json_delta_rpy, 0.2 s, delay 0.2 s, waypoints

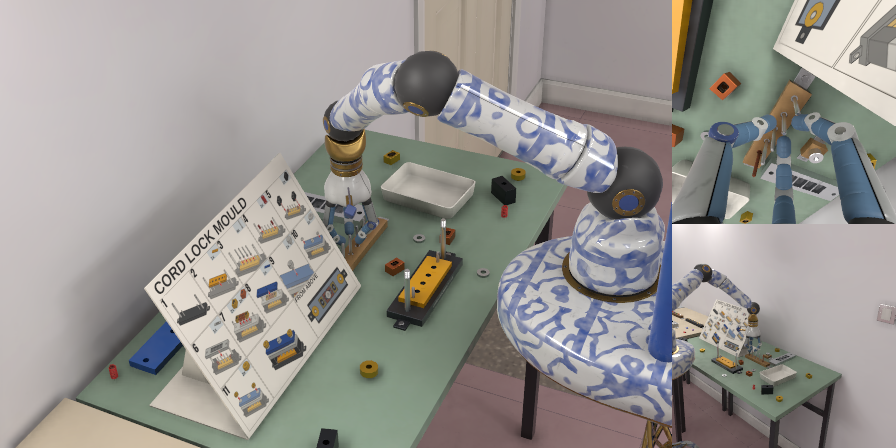R 571 -56 65, 1 0 -100, 100 1 1, 22, tips 0 -19 146, 17 9 146, -16 9 146. Base. Camera -198 1341 1209, 41 -71 -57, -88 -46 -5

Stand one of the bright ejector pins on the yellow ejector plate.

{"arm": {"position": {"x": 0.0, "y": -2.0, "z": -1.8}, "rotation": {"roll": 0.0, "pitch": -0.1, "yaw": 0.0}, "grip": 0.12, "thumb": {"thumb_x": 0.0, "thumb_y": 4.0, "thumb_z": 0.0}, "index": {"index_x": -4.0, "index_y": -2.0, "index_z": 0.0}, "middle": {"middle_x": 4.0, "middle_y": -2.0, "middle_z": 0.0}}, "base": {"forward": -0.6, "left": 0.6, "turn_left": 0.0}}
